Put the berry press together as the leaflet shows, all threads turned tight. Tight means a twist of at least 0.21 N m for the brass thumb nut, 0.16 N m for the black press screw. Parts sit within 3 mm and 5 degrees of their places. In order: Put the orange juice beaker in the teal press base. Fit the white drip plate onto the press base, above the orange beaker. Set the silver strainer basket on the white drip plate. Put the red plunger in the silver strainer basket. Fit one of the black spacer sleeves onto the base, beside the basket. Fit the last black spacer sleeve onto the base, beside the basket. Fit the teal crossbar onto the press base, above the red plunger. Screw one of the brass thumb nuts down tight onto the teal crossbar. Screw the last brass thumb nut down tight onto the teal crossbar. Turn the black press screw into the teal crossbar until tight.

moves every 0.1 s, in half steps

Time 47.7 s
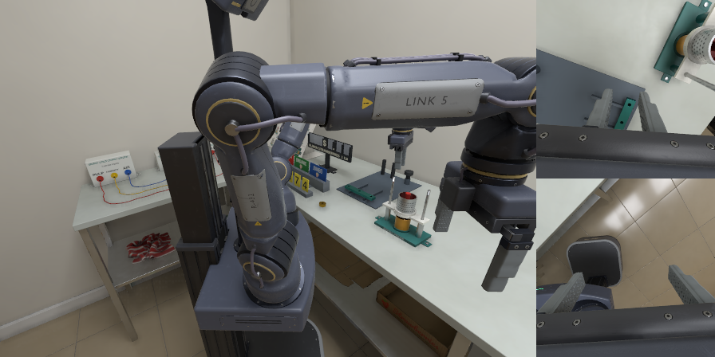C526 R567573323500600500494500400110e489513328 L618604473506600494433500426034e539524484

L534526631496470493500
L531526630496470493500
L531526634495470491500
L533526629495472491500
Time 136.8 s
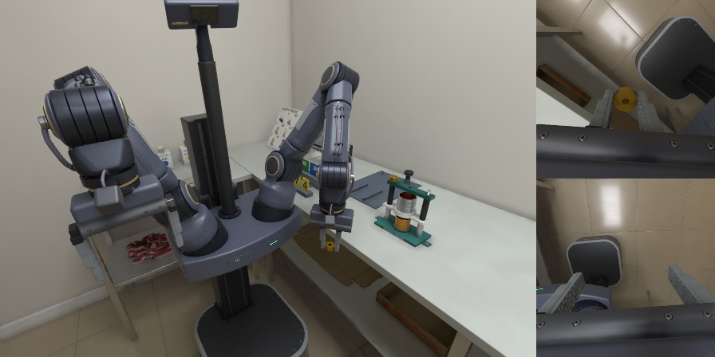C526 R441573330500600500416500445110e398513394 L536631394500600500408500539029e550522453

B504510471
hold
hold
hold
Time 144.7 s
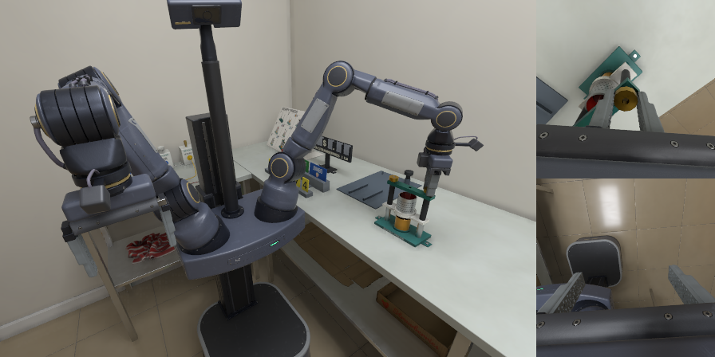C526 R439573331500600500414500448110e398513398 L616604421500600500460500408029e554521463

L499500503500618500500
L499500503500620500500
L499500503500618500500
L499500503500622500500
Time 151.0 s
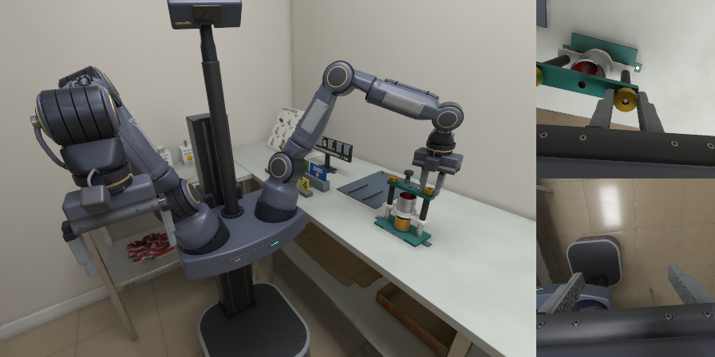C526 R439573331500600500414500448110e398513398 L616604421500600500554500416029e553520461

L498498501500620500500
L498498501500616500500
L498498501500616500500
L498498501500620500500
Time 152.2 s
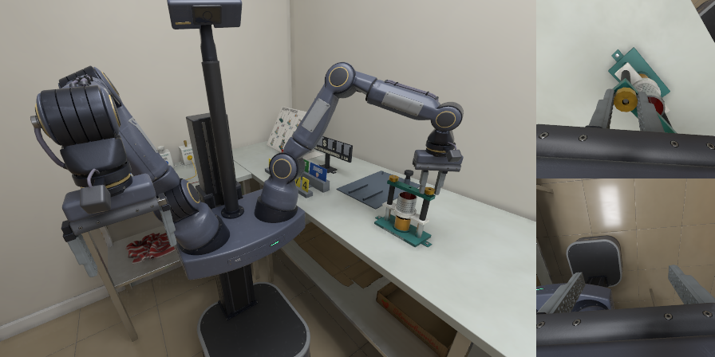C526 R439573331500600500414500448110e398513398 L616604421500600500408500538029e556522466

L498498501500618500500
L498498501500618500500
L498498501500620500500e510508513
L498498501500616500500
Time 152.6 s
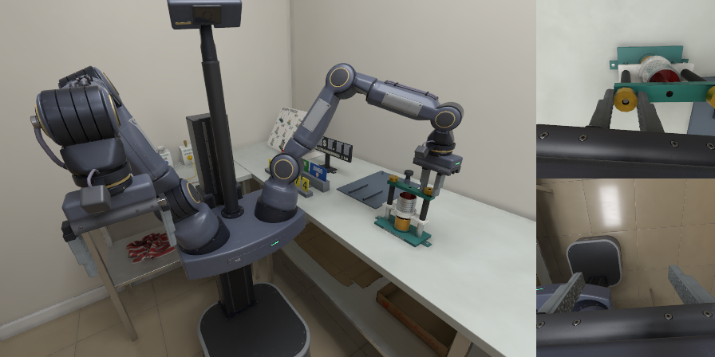C526 R439573331500600500414500448110e398513398 L616604421500600500459500591029e557523468

L498498501500616500500
L498498501500618500500
L498498501500610500500
L498498501500570500500
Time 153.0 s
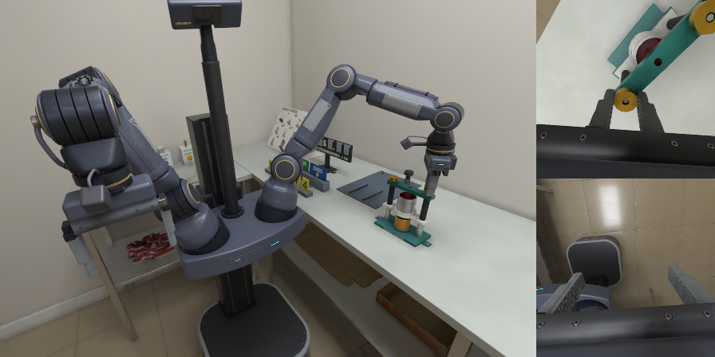C526 R439573331500600500414500448110e398513398 L616604421500600500545500589029e559524470

L498498501500526500500
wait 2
L498498501500500500510
L498498501500500500507
hold
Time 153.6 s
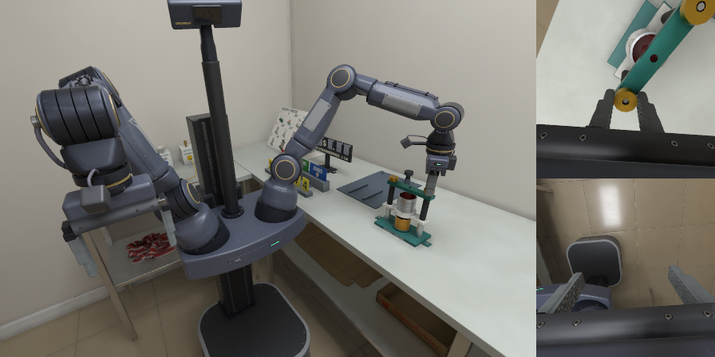C526 R439573331500600500414500448110e398513398 L616604421500600500550500587030e559525470

hold
hold
hold
L499498503500492500500
L499498503500454500500
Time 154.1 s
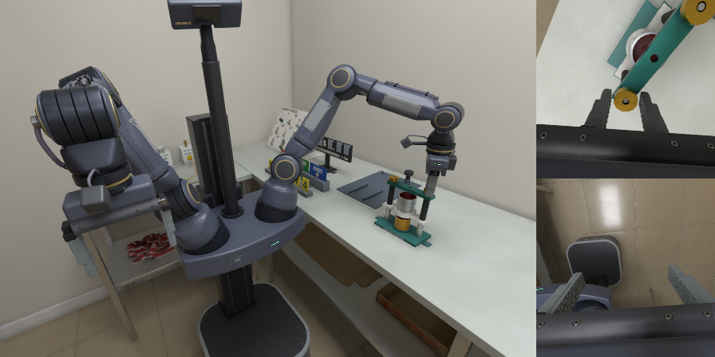C526 R439573331500600500414500448110e398513398 L616604421500600500548500588036e559525470

L498498501500410500500
L498498501500388500500
L498498501500384500500
L498498501500384500500
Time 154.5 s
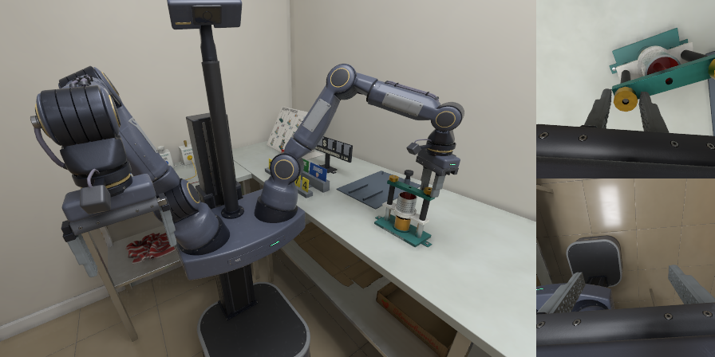C526 R439573331500600500414500448110e398513398 L616604421500600500478500598036e558524469

L498498501502382499500
L498498504502382499500
L498498504500384500500
L498500501500384500500
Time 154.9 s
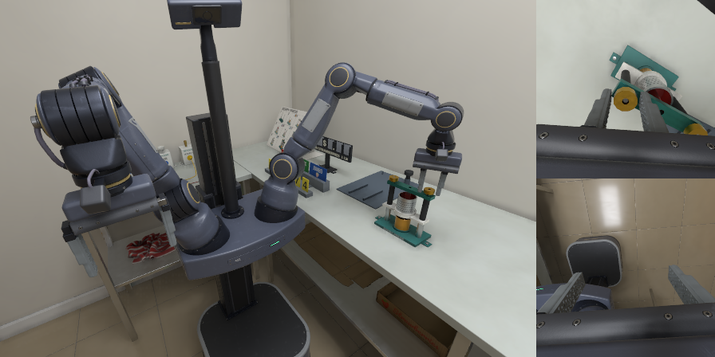C526 R439573331500600500414500448110e398513398 L616604421500600500412500547036e556523467

L498500501500386500500
L498498501500382500500
L499498503500382500500
L498498501500382500500
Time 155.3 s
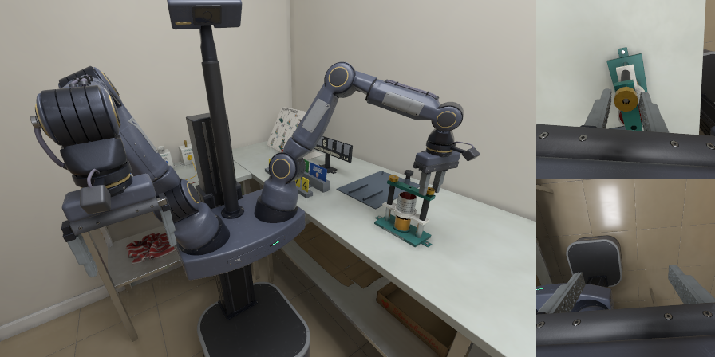C526 R439573331500600500414500448110e398513398 L616604421500600500406500466036e555522464

L498498501500384500500e498498497
L498498501500382500500
L499500503500384500500
L498500501500382500500
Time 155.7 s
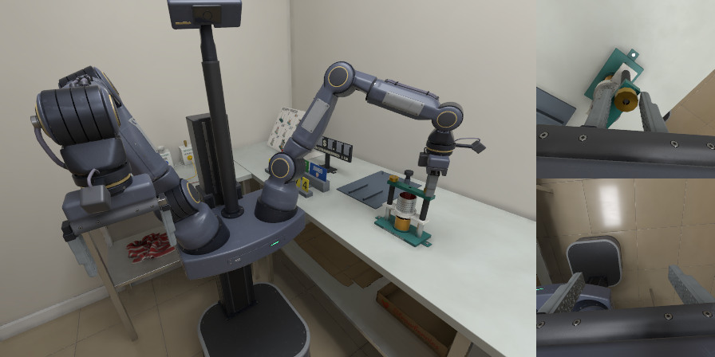C526 R439573331500600500414500448110e398513398 L616604421500600500454500411036e555521463

L498498501500384500500
L498498501500382500500
L498498501500384500500
L497498502500382500500
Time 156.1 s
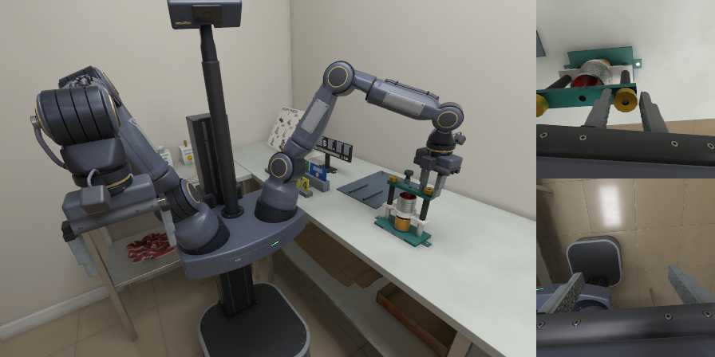C526 R439573331500600500414500448110e398513398 L616604421500600500536500407036e553521461

L498498501500384500500
L498498501500382500500
L498498501502382499500
L499498503502384499500
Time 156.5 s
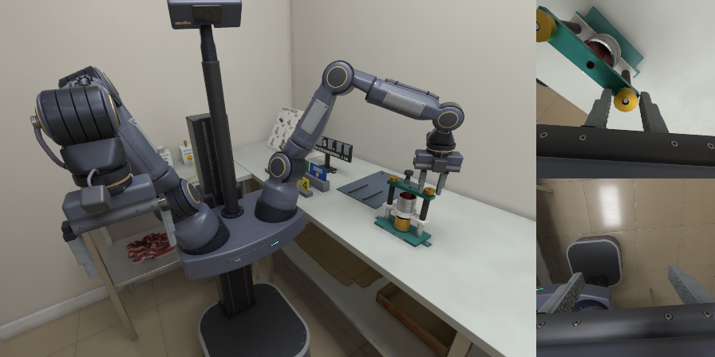C526 R439573331500600500414500448110e398513398 L616604421500600500597500475036e552520458

L498498501500392500488
L498498501499428498500
hold
hold
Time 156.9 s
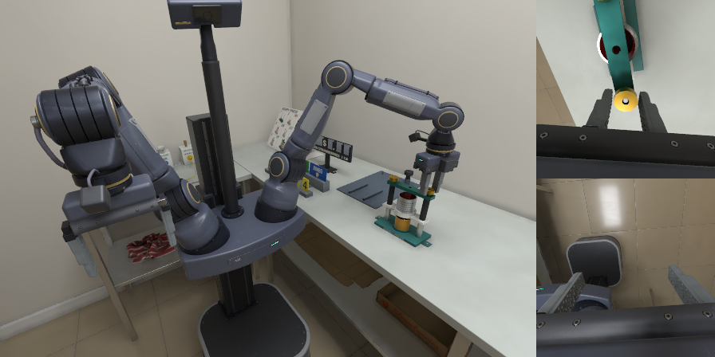C526 R439573331500600500414500448110e398513398 L616604421500600500597500526034e551519457

hold
hold
L498500501500500500495
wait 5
L498500501500546500500
L498500501500594500500
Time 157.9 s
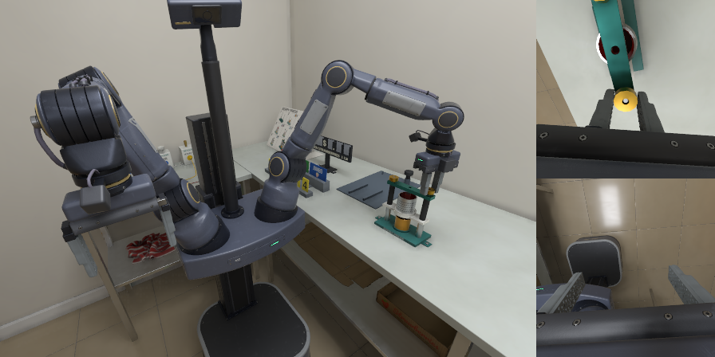C526 R439573331500600500414500448110e398513398 L616604421500600500597500524029e551520457

L499500503500618500500e510506517
L499500503500616500500
L499500503500616500500
L498500501500616500500
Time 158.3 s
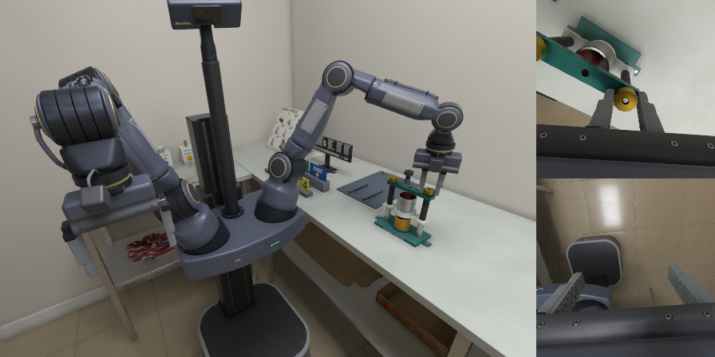C526 R439573331500600500414500448110e398513398 L616604421500600500577500437029e553520460

L498500501500618500500
L498500501501618502500
L498500501501616502500
L498500501500618500500
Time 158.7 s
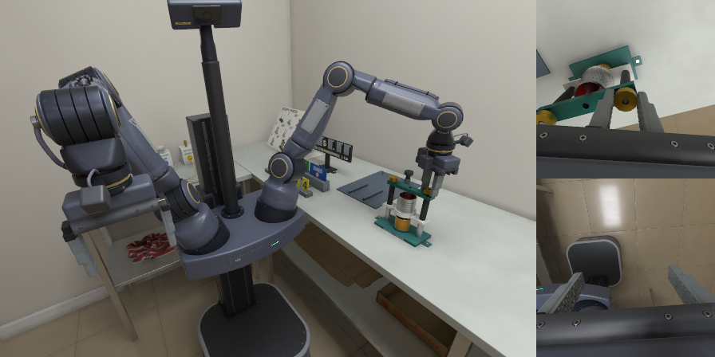C526 R439573331500600500414500448110e398513398 L616604421500600500503500400029e554521462

L499500503500616500500
L499500503500616500500
L498500501500616500500
L498500501500616500500
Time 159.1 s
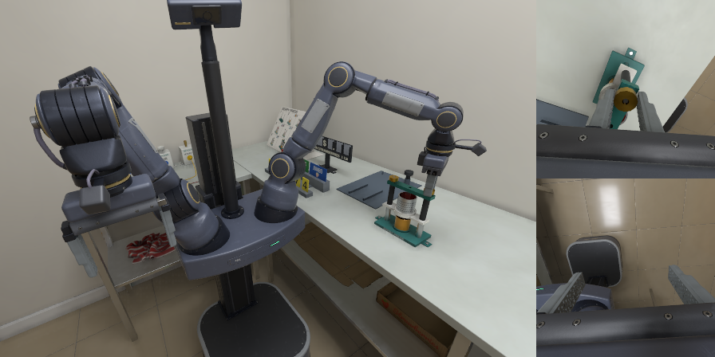C526 R439573331500600500414500448110e398513398 L616604421500600500428500431029e555522464

L498500501500616500500
L498500501500616500500
L498500501500618500500
L498500501500616500500
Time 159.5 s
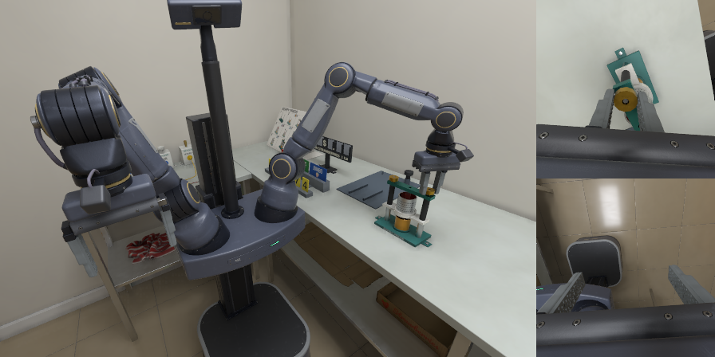C526 R439573331500600500414500448110e398513398 L616604421500600500400500508029e556522466

L498500501500616500500
L498500501500614500500
L498500501500616500500
L498500501500616500500e511508515
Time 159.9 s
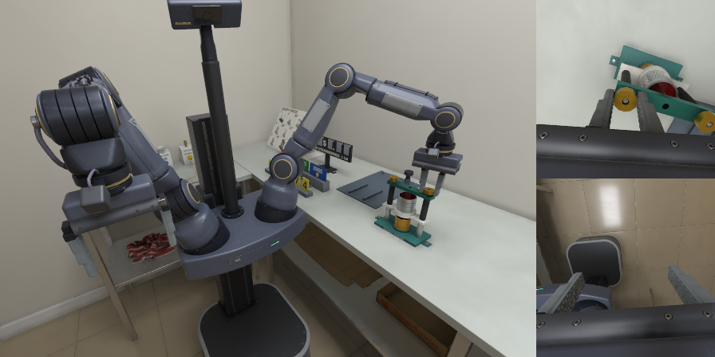C526 R439573331500600500414500448110e398513398 L616604421500600500439500579029e557523467

L498500501500618500500
L498500501500616500500
L498500501500618500500
L498500501500610500500
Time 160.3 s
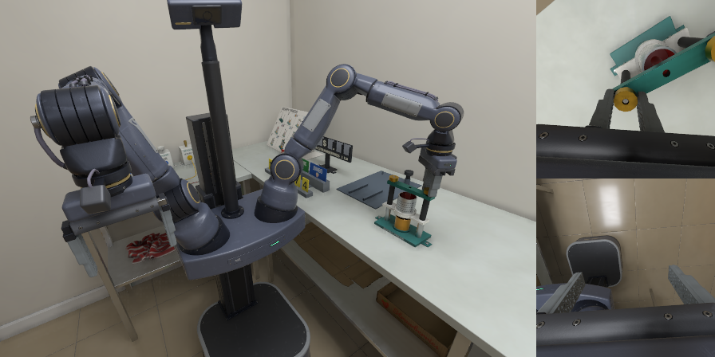C526 R439573331500600500414500448110e398513398 L616604421500600500520500598029e558524470

L498500501500570500500
hold
L498500501500504500500
hold
L498500501500500500510
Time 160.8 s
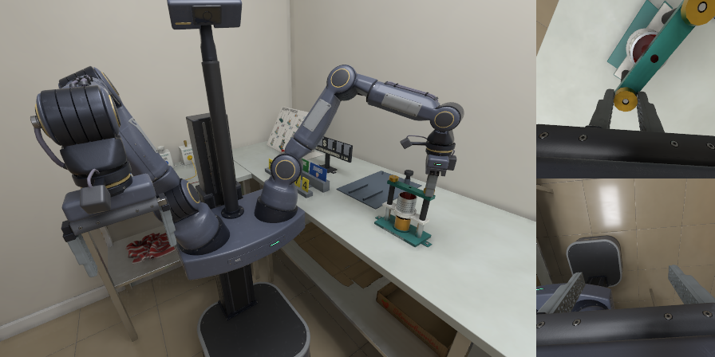C526 R439573331500600500414500448110e398513398 L616604421500600500549500587029e559525471

L498500501500500500507
hold
hold
L499498503500492500500
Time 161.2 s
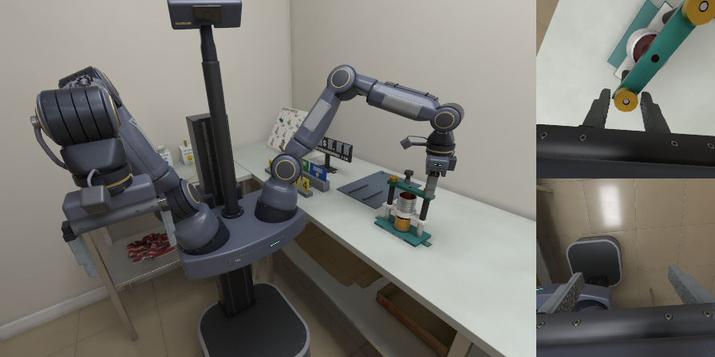C526 R439573331500600500414500448110e398513398 L616604421500600500549500587036e559525471

L498498504500454500500
L499498503500410500500
L498498501500388500500
L498496501500384500500
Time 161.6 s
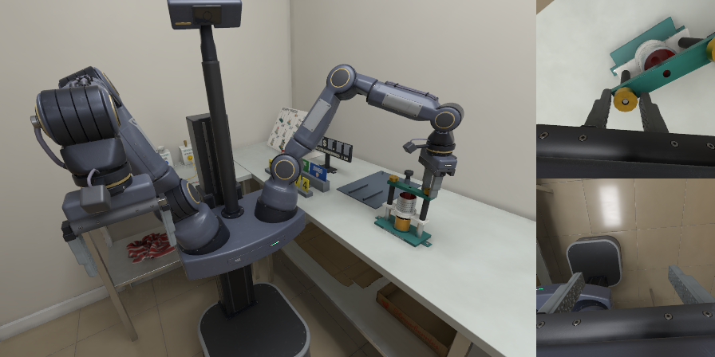C526 R439573331500600500414500448110e398513398 L616604421500600500498500600036e558524469

L498496501500384500500
L498498501500384500500
L498498501500384500500
L497498502500382500500
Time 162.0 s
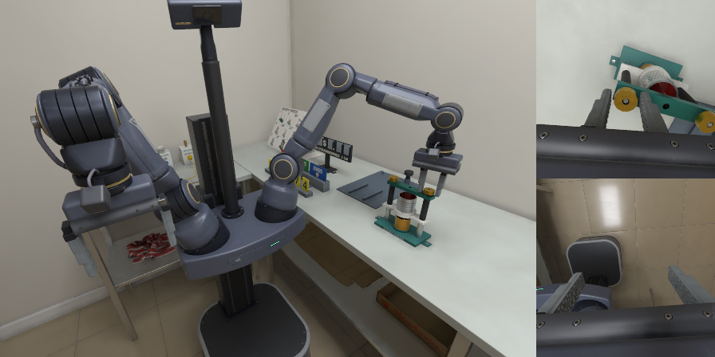C526 R439573331500600500414500448110e398513398 L616604421500600500424500565036e557523467

L498498501500382500500
L498500501500382500500
L498500501500384500500
L498498501500384500500
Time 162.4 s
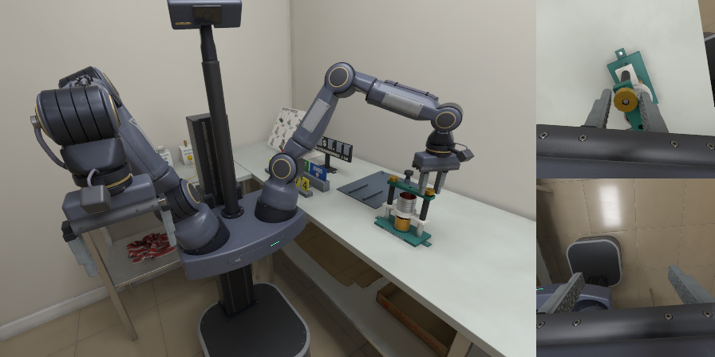C526 R439573331500600500414500448110e398513398 L616604421500600500401500486036e556522465

L498498501500382500500
L498498501500384500500
L499498503500384500500
L499498503500382500500
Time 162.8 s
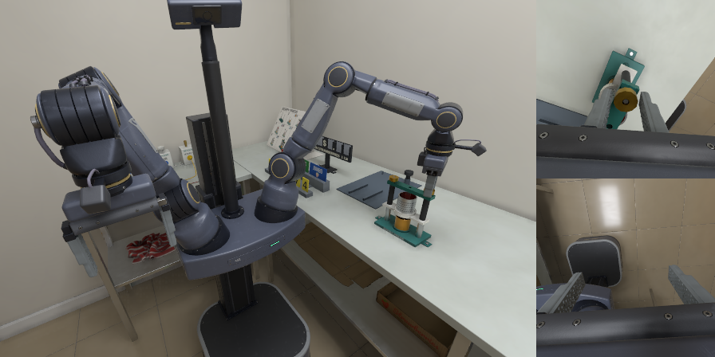C526 R439573331500600500414500448110e398513398 L616604421500600500445500416036e554521463

L498500501500384500500
L498500501500384500500e500500496
L498498501500384500500
L498498504500382500500
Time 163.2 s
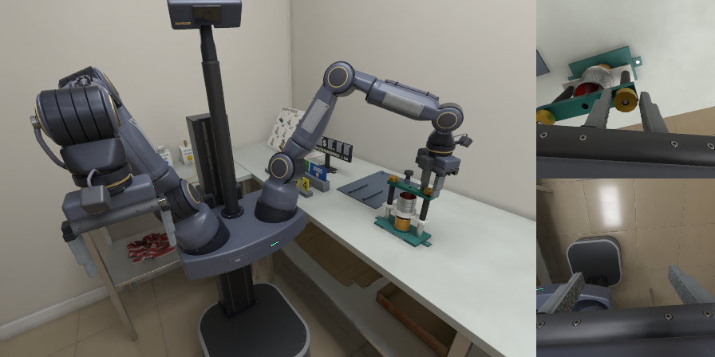C526 R439573331500600500414500448110e398513398 L616604421500600500516500401036e554521462

L498498501500384500500
L498498501500386500500
L498498501499384498500
L498498501499384498500
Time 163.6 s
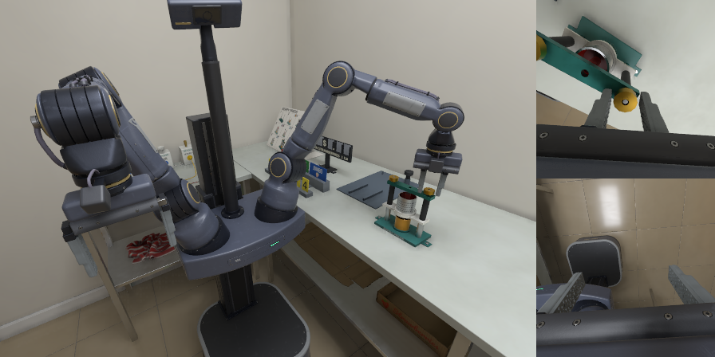C526 R439573331500600500414500448110e398513398 L616604421500600500589500455036e553520459

L498498501500382500500
L498498501500390500488
L498498501500432500500
L498498501500474500500
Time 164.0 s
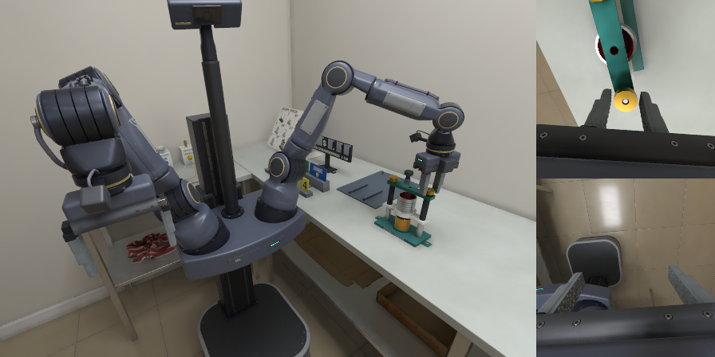C526 R439573331500600500414500448110e398513398 L616604421500600500597500525036e552520457

L499500503
hold
L499500503500500500500
L499500503500500500494
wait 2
L498500501500546500500
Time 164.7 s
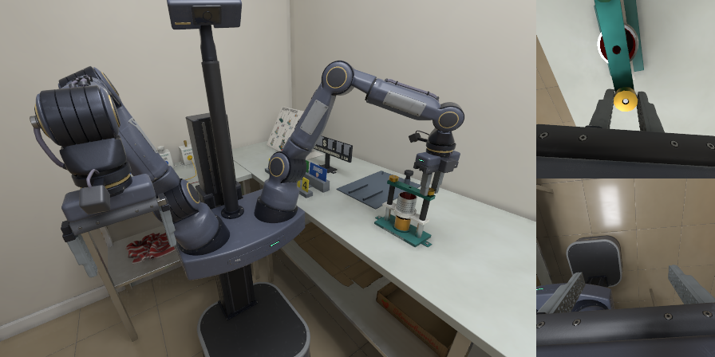C526 R439573331500600500414500448110e398513398 L616604421500600500596500527029e552520457

L498500501500594500500
L499500503500618500500
L499500503500616500500
L499500503500618500500
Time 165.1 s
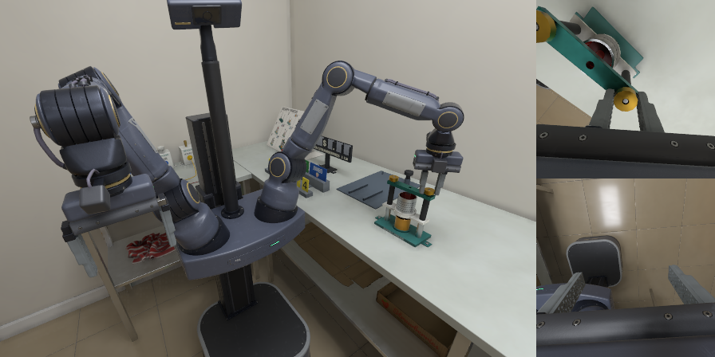C526 R439573331500600500414500448110e398513398 L616604421500600500589500454029e553520459

L499500503500616500500
L499500503500618500500
L499500503500618500500
L499500503500618500500
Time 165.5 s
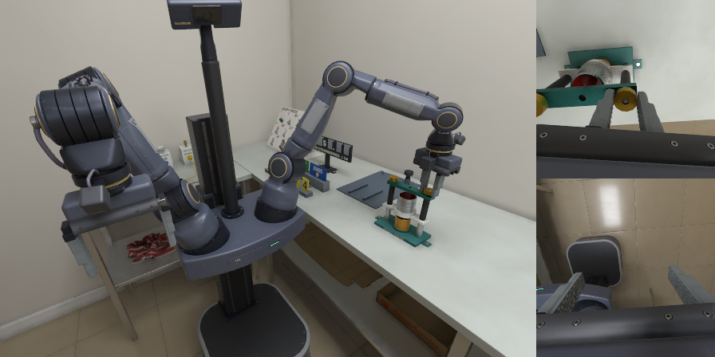C526 R439573331500600500414500448110e398513398 L616604421500600500526500403029e553521461

L498500501500618500500
L498500501500618500500
L498500501500616500500
L498500501500618500500e511506515
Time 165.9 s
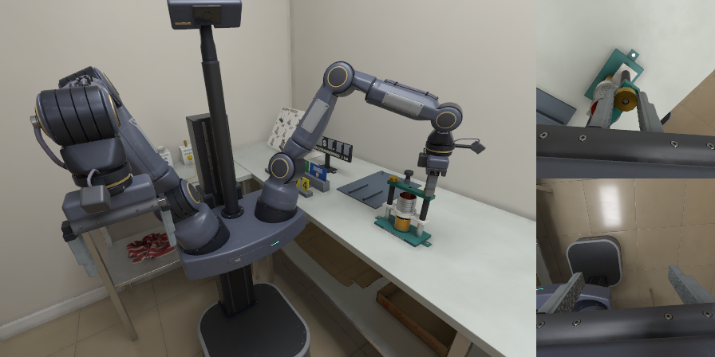C526 R439573331500600500414500448110e398513398 L616604421500600500444500417029e554521463

L498500501500616500500
L498500501501618502500
L498500501501618502500
L498500501500618500500
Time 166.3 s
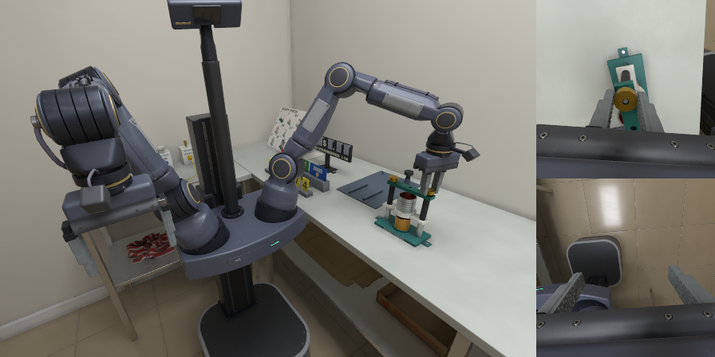C526 R439573331500600500414500448110e398513398 L616604421500600500403500476029e556522466

L498500501498616501500
L498500501498618501500
L498500501500618500500
L498500501500616500500
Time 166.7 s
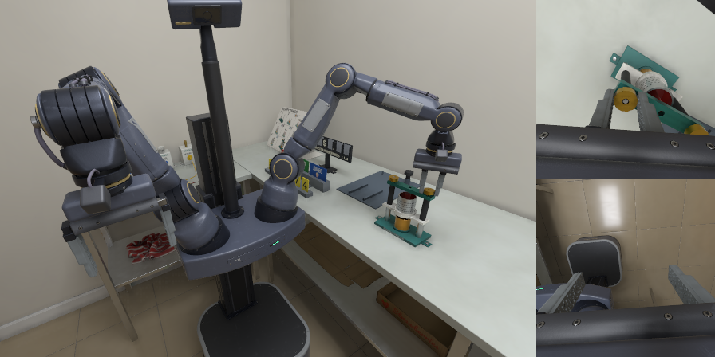C526 R439573331500600500414500448110e398513398 L616604421500600500424500565029e557523467

L498500501500620500500
L498500501500618500500
L498500501500618500500
L498500501500616500500
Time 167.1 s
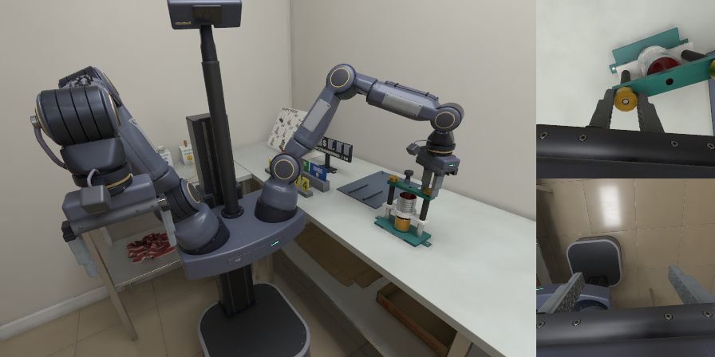C526 R439573331500600500414500448110e398513398 L616604421500600500499500600029e558524469

L498500501500608500500
L498500501500570500500
hold
hold
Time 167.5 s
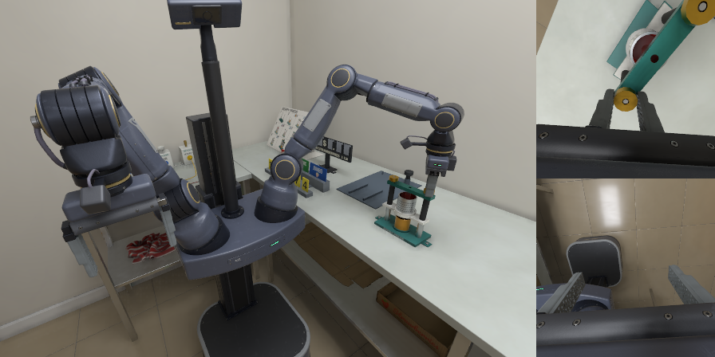C526 R439573331500600500414500448110e398513398 L616604421500600500549500587029e559524470

hold
L498500501500500500510
L498500501500500500507
hold
hold
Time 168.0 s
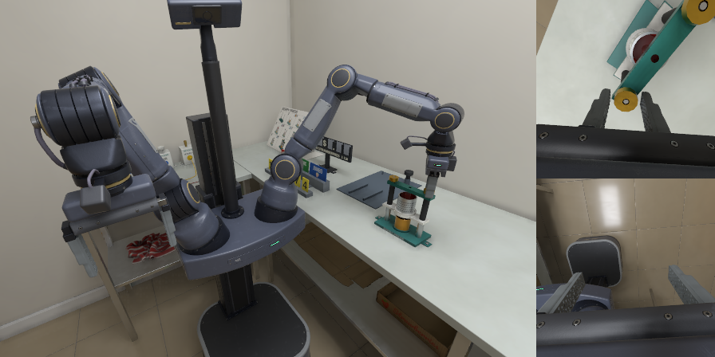C526 R439573331500600500414500448110e398513398 L616605421500600500549500587039e559525470

hold
hold
L498498504500474500500
L499498503500428500500
L498498501500394500500
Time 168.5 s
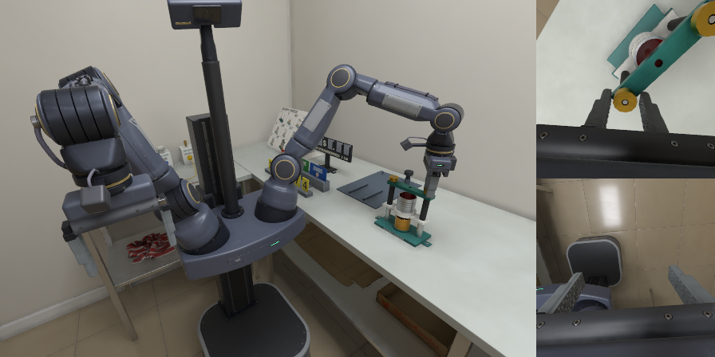C526 R439573331500600500414500448110e398513398 L616605421500600500537500593036e559524470

L498498501500384500500
L498498501500380500500
L498498501500380500500
L498498501500382500500
